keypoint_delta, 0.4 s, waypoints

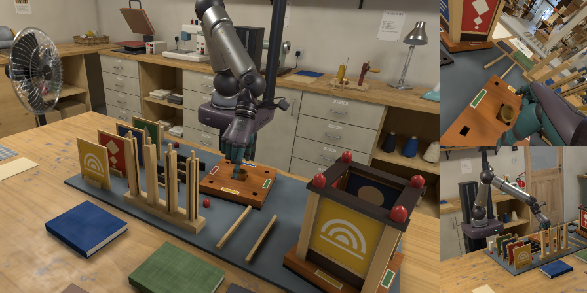R 80 417 736, 3 100 -1, -39 0 -92, 71, tips 16 -12 123, 16 104 124, 6 43 74, -10 40 66, -22 39 59. Base. Camera 493, 2 44 90, 100 -5 0

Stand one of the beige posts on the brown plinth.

R470471483486499472509500530t499525501i499480501m500500500r500500500l500500500 B500500500
